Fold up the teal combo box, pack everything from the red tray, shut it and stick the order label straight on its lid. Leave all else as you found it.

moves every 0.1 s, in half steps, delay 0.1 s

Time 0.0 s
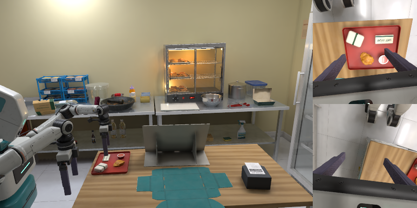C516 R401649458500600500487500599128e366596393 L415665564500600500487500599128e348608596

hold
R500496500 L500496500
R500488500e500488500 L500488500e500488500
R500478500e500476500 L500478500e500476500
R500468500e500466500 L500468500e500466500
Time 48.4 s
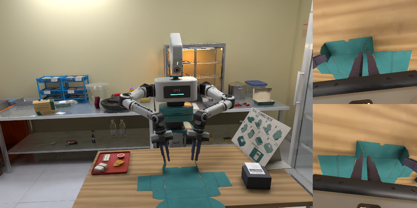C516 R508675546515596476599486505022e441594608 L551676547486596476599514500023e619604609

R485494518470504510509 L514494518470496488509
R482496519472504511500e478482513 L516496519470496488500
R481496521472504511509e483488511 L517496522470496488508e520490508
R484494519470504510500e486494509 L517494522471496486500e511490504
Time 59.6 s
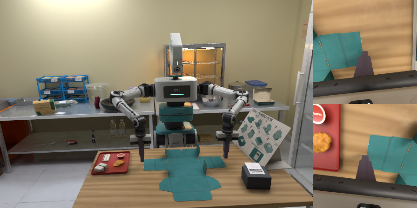C516 R469686562501600500600499503000e425594619 L605686566499600500600501503000e647602626

hold
R500500500
R501502503 L500502500
R502512507 L499514504
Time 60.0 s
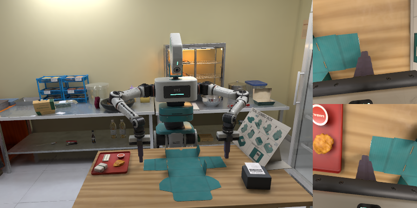C516 R468686562500600500600500503000e425594619 L605686566500600500600500502000e647602626

R499524513500502500500 L499526508
R498534510 L500534506
R500536504 L499536502
R509524499 L492524499
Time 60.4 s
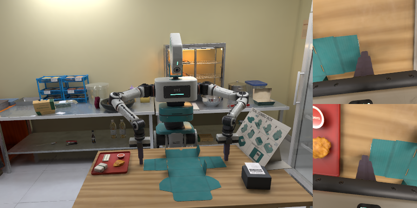C516 R468693564500600500600500502000e425597619 L605693567500600500600500502000e647605626

R515508500 L487508499
R513502501 L489502500
R506500500 L494500500
R504498500 L494498500
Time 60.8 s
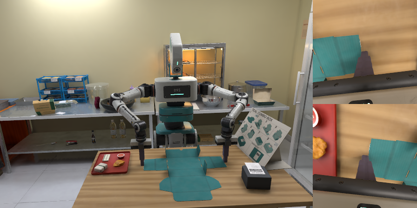C516 R470693564500600500600500502000e426598618 L604693567501600500600499503000e646605625

R504494500 L493492502
R506480500e501486498 L491480501
R511468500 L489470500
R515464500 L486466499
